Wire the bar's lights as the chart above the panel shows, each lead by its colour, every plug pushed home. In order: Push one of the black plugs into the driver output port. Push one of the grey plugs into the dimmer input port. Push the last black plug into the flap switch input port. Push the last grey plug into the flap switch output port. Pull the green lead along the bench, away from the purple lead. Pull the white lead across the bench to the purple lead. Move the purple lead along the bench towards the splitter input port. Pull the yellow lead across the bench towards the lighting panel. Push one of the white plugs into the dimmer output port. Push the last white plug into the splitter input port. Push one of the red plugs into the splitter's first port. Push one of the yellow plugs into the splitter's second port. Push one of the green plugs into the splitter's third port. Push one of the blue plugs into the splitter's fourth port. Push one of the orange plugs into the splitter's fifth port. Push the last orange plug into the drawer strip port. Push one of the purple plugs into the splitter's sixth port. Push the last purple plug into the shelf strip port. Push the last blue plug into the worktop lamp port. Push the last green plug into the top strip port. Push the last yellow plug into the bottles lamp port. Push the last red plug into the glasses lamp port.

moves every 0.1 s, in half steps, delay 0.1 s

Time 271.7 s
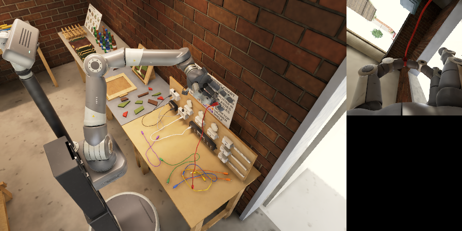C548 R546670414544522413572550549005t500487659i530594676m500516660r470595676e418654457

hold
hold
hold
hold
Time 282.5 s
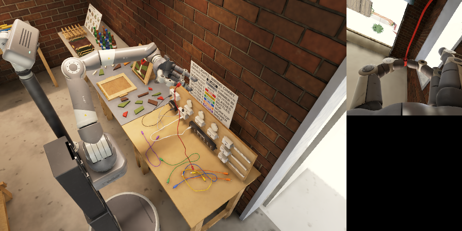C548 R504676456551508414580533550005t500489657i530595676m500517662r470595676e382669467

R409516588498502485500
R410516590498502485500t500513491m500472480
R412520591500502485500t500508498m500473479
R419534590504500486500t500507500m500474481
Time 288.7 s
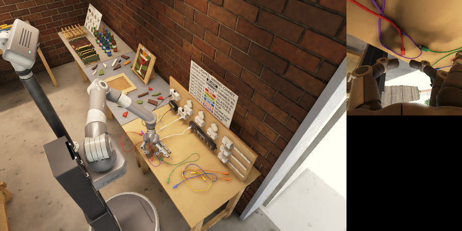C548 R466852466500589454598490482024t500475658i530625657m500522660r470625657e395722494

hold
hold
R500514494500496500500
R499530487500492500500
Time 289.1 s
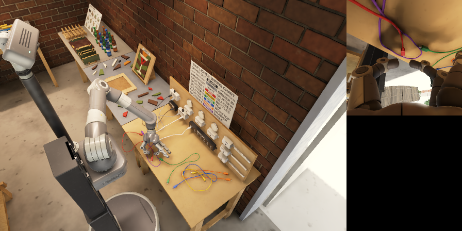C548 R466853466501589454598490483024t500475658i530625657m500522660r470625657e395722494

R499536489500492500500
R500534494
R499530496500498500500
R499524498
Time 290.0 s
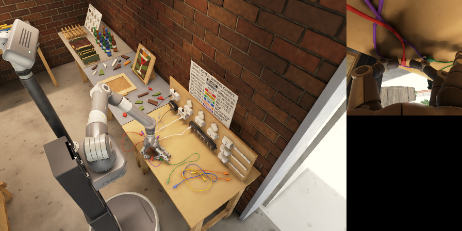C548 R466862464503589454599490487022t500476658i530625657m500522660r470625657e396729495

Rm500495500
Rt500504500m500495500
Rt500503500m500495500
Rt500503500m500495500
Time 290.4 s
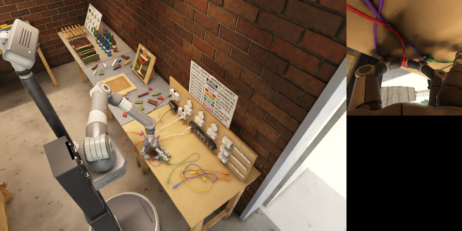C548 R466862464503589454599490487010t500482658i530625657m500515660r470625657e396729495

Rt500504500m500495500
Rt500505497i500497503m500491495r500497503
Rt500510493i500493506m500482489r500493506
Rt500512492i500493506m500480487r500493506
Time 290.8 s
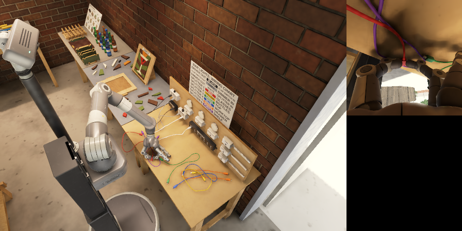C548 R466862464503589454599490487006t500484658i530622659m500513660r470622659e396729495

Ri500492506r500492506
Rt500512493i500492506m500480488r500492506
Rt500513492i500492506m500479487r500492506
Ri500492505r500492505
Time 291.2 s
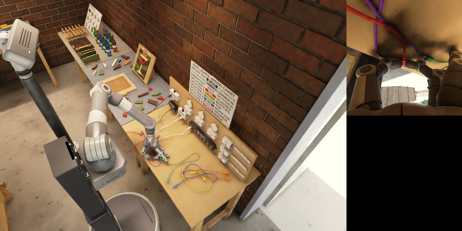C548 R466862464503589454599490487005t500484658i530613667m500513660r470612667e396729495

Rt500514491i500492505m500478486r500492505
R500498500t500515491i500492505m500477485r500493504
R500482500i500492505m500476485r500493504
R500462500t500516490i500492505m500476484
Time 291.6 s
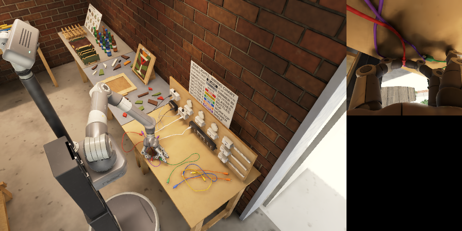C548 R466861464503589454599490487005t500484658i530606671m500512660r470603672e396727495

R502446501500496500500t500515491i500494503m500477485r500495502e485460494
R507438504500492500500t500511493i500495502m500482489r500495502e477458492
R523438516499476496500t500509495i500495502m500486492r500494503e472460489
R538444529500460492500t500510493i500495502m500483490r500495502e469464486
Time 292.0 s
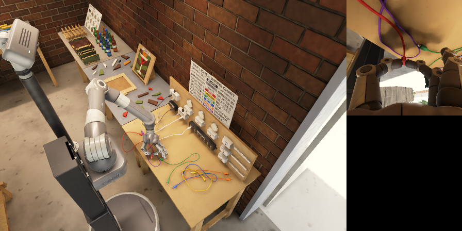C548 R468848466509589455599489496005t500484659i530598675m500512660r470597675e391718493

R549452533501450490500t500512492m500481488r500497501e469472486
R553462536501446490500t500514491m500479486r500499500e470478488
R553476536501446488500t500515490m500476484e482480491
R553486536503444488500t500517489m500474482r500501500e500474494
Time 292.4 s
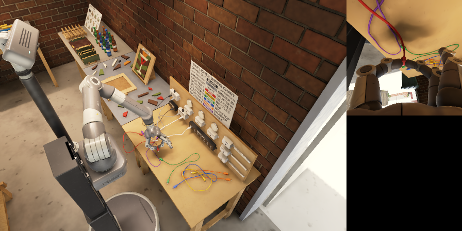C548 R480839474531588464592481534005t500484659i530595676m500512660r470594676e386711491

R554494537505444489500
R555498535507446489500
R548500529508450492500
R543500524508456492500
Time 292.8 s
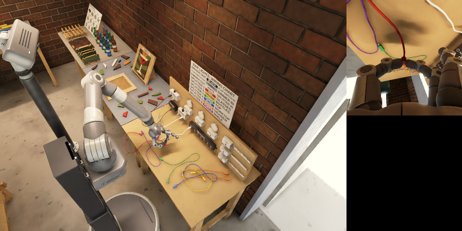C548 R492839482548586484570474567005t500484659i530595676m500512660r470595676e398701490

R541498523508460494500
R541498523508460494500e634442477
R545498526510460494500e622460474
R546500529509456496500e613476471
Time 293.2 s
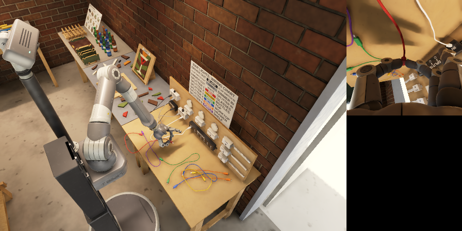C548 R501838487554584504545467583005t500484659i530595676m500512660r470595676e424689486

R552498532511450497500e619482465
R555500533513446499500e632486454
R557500534514444502500e637492443
R560500532514446502500e633498433
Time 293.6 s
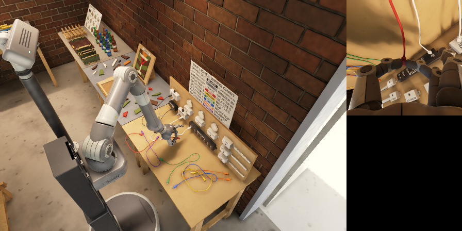C548 R513838496549582531509460591005t500484659i530595676m500512660r470595677e449687478

R558500532514448502500
R556506531512448503500
R555516527511450505500
R552526524511456505500
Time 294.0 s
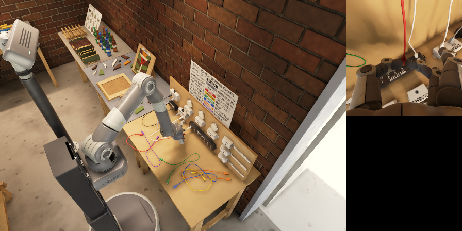C548 R524839503532579553475453585005t500484659i530595676m500512660r470595677e473690463

R546536522509460504500
R540540521507464504500
R533536515507472504500
R525528508505480503500
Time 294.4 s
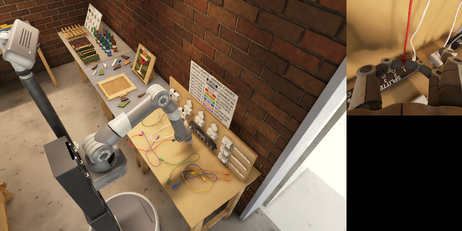C548 R533847508515576563455448573005t500484659i530595676m500512660r470595677e487702454

R512516503
hold
Rt500514490i500499501m500478485r500499500
Rt500511493i500496502m500483490r500496501
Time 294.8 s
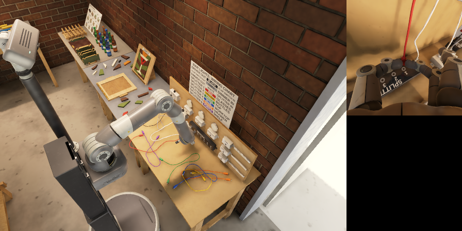C548 R534849509511575565452447570005t500484659i530595676m500512660r470594677e489705453

Rt500508495m500487493
Ri500499500r500499500
R503498503499498502500i500501499r500502500
R510496509499494504500
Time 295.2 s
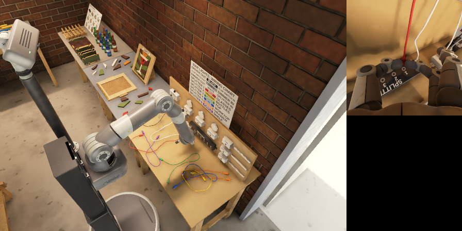C548 R534849509511576565452447570005t500484659i530592677m500512661r470592677e489705453

R518496511497492503500
R522498512i500502499r500501499
R519500513
R515500512
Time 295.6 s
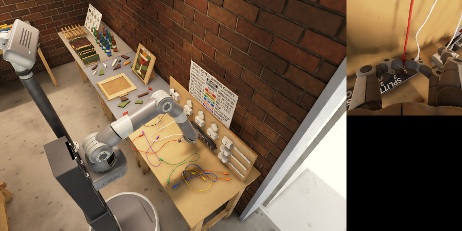C548 R539848512507577564451447569005t500484659i530594676m500512661r470594677e490708453

R512500509
R509500506
R505502505
R507500506
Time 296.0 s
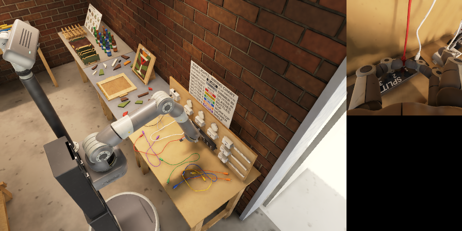C548 R541849513507577564451447569005t500484659i530594676m500512661r470594676e490709453

R507498506
R507498504
R509498506t500510494m500485491
R509498506t500511493m500482489
